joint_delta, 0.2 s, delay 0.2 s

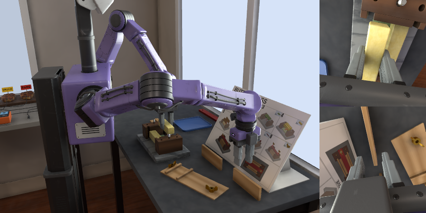R joints 125 44 39 82 95 84 -108, 573 -341 107, 0 0 -100, -97 -26 0, 36. L joints 159 -9 37 120 1 -44 159, 361 28 104, 0 0 -100, -97 -22 0, 30. Torso joints 728. Base. Camera 163 -1246 651, 13 93 -33, 99 -14 -3

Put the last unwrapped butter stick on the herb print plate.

R500500500500500499501500 L492495498500494510499499
